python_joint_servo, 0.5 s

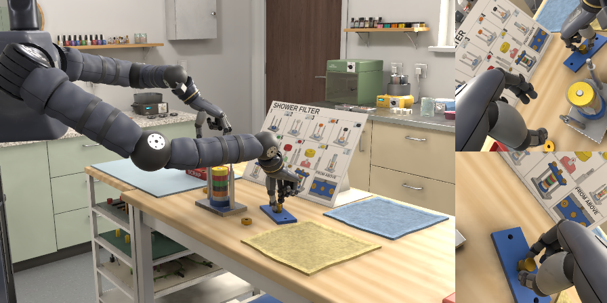R joints 54 11 -43 46 57 -56 -31, 698 -99 881, 0 0 -100, 70 71 0, 9, tips 15 29 124, 15 63 126, 6 43 74, -10 40 66, -21 39 60. L joints 76 35 -82 112 44 -80 69, 544 75 1041, 1 0 -100, -99 14 -1, 46, tips 15 -16 125, 24 -77 125, 6 -77 126, -10 -40 66, -21 -39 60. Torso joints 784. Base. Camera 290 -1450 1370, 19 96 -23, 98 -20 -2
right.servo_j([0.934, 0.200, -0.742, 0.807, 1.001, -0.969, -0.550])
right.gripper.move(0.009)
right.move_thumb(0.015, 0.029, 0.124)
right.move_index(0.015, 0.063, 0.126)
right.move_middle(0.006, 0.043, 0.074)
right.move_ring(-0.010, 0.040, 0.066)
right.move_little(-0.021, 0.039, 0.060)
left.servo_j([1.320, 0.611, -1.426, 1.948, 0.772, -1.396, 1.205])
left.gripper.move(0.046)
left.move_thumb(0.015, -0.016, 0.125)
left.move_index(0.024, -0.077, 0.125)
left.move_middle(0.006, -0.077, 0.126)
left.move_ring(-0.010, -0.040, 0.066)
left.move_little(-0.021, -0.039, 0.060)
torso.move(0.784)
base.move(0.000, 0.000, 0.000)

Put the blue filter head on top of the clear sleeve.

right.servo_j([0.960, 0.236, -0.737, 0.917, 0.985, -1.057, -0.469])
right.gripper.move(0.000)
right.move_thumb(0.017, 0.050, 0.118)
right.move_index(0.018, 0.042, 0.119)
right.move_middle(0.006, 0.044, 0.069)
right.move_ring(-0.010, 0.040, 0.061)
right.move_little(-0.020, 0.039, 0.055)
left.servo_j([1.182, 0.869, -1.476, 1.962, 0.750, -1.047, 0.935])
left.gripper.move(0.033)
left.move_thumb(0.015, -0.022, 0.124)
left.move_index(0.024, -0.071, 0.125)
left.move_middle(0.006, -0.071, 0.125)
left.move_little(-0.021, -0.039, 0.059)
